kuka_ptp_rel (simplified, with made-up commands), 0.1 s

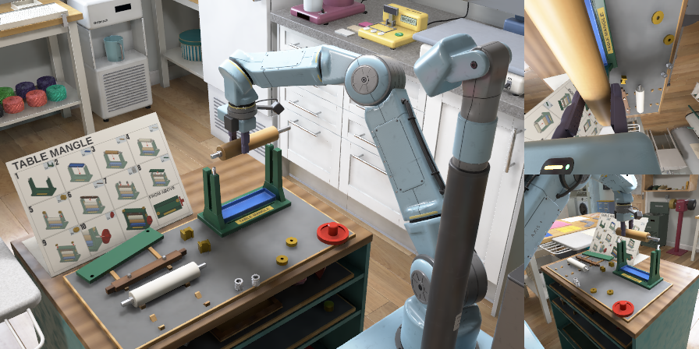R joints 15 37 37 75 -49 90 -94, 630 57 243, -1 0 -100, -100 0 1, 37. Torso joints 510. Base. Camera -482 853 1005, 68 -52 -52, -61 -79 -2

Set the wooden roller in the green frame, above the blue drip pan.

PTP_REL {A1 -0.52, A2 1.88, A3 -0.50, A4 -0.99, A5 -0.31, A6 -1.07, A7 0.38}
GRIP(27.8)
